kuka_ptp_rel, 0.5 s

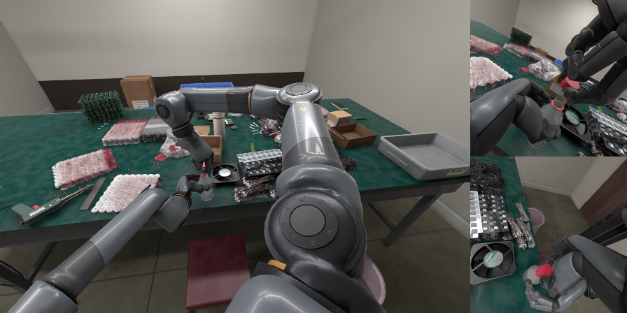R joints 74 87 -78 83 -78 106 15, 483 -415 923, 24 -11 -96, -97 2 -24, 19, tips 16 28 123, 25 64 125, 6 62 124, -13 42 57. L joints 71 -8 -72 52 -154 19 -65, 488 -414 836, -14 -87 -48, -99 16 0, 42, tips 17 -15 124, 26 -73 124, 6 -76 125, -15 -71 121. Torso joints 568. Camera 100 -71 1337, 46 -65 -60, -82 -58 0

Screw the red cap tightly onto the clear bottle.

R: PTP_REL {A1 -1.13, A2 -1.76, A3 -0.87, A4 -0.48, A5 -1.10, A6 -0.32, A7 0.87}
R: GRIP(3.8)
R: SET_thumb({thumb_x 1.0, thumb_y 0.7, thumb_z -0.6})
R: SET_index({index_x 0.0, index_y -1.2, index_z -0.2})
R: SET_ring({ring_x -0.2, ring_y 1.3, ring_z -0.9})
L: PTP_REL {A1 -0.05, A2 0.03, A3 0.05, A4 0.12, A5 -0.11, A6 0.08, A7 0.03}
L: GRIP(27.5)
L: SET_thumb({thumb_x 1.4, thumb_y 0.1, thumb_z 0.2})
L: SET_index({index_x 0.9, index_y -1.0, index_z 0.4})
